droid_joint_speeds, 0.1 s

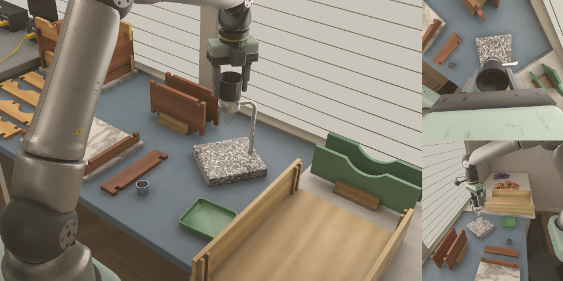R joints -17 31 -21 81 11 70 121, 611 34 1000, 0 0 -100, 81 -59 0, 58. Torso joints 457. Camera -256 -542 1583, 66 48 -58, 60 -80 4

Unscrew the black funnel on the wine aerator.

[0.28, -0.04, 0.42, 0.00, -0.23, -0.02, -1.90, 0.56, 0.000]
